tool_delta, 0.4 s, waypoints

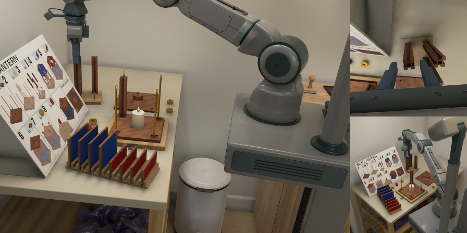R -315 446 1318, 0 100 0, -16 0 99, 43. Base. Camera 619, 4 44 90, 100 -8 0

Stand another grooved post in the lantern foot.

R500500530500500501500 B500500500
